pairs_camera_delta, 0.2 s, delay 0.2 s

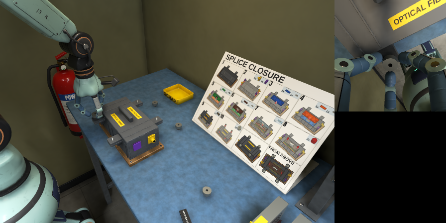R -258 3 783, 2 80 60, -37 56 -74, 30, tips 0 -23 147, 20 11 146, -20 12 146. Base. Camera 581, -2 -80 -60

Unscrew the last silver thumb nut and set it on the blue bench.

position x=+0 y=+0 z=+0 rotation rx=+0.1 ry=+4.4 rz=+3.3 grip=-2 thumb thumb_x=+0 thumb_y=+2 thumb_z=+0 index index_x=-2 index_y=-1 index_z=+0 middle middle_x=+2 middle_y=-1 middle_z=+0 | base forward=+0 left=+0 turn_left=+0.0
